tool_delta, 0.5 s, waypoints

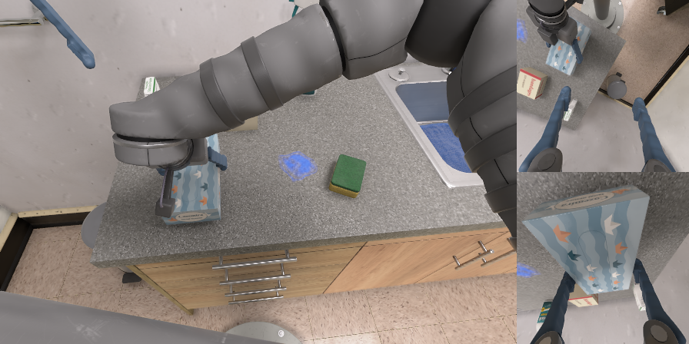R -141 438 351, -5 87 49, -99 0 -10, 115. L -320 209 344, 0 100 0, -91 0 -43, 124. Camera 509, 0 80 60, 100 0 0

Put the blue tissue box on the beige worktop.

R513504525499500500496 L500499500500500500500
